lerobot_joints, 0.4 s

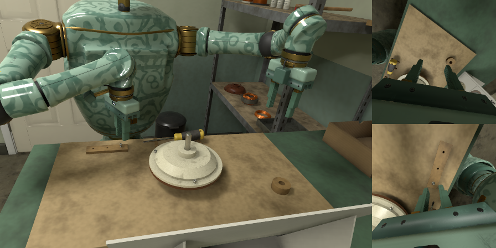R joints 87 25 -78 130 -144 130 127, 351 -67 66, 0 0 -100, -94 -33 0, 25. L joints 110 50 -77 87 147 -140 10, 554 320 203, 0 0 -100, 99 14 0, 55. Torso joints 227. Base. Camera 997 -196 471, -77 41 -48, 42 90 9
{"right_j1.pos": 87.5, "right_j2.pos": 24.8, "right_j3.pos": -77.6, "right_j4.pos": 130.4, "right_j5.pos": -144.3, "right_j6.pos": 130.2, "right_j7.pos": 126.6, "right_grip.pos": 22, "left_j1.pos": 110.0, "left_j2.pos": 49.9, "left_j3.pos": -76.9, "left_j4.pos": 86.5, "left_j5.pos": 147.5, "left_j6.pos": -140.0, "left_j7.pos": 9.8, "left_grip.pos": 50, "t1.pos": 226.8, "forward.pos": 0.0, "left.pos": 0.0, "turn_left.pos": 0.0}

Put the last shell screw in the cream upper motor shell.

{"right_j1.pos": 86.7, "right_j2.pos": 25.4, "right_j3.pos": -81.6, "right_j4.pos": 130.0, "right_j5.pos": -144.4, "right_j6.pos": 125.1, "right_j7.pos": 129.1, "right_grip.pos": 22, "left_j1.pos": 110.0, "left_j2.pos": 49.9, "left_j3.pos": -76.9, "left_j4.pos": 86.5, "left_j5.pos": 147.5, "left_j6.pos": -140.0, "left_j7.pos": 9.8, "left_grip.pos": 50, "t1.pos": 226.8, "forward.pos": 0.0, "left.pos": 0.0, "turn_left.pos": 0.0}
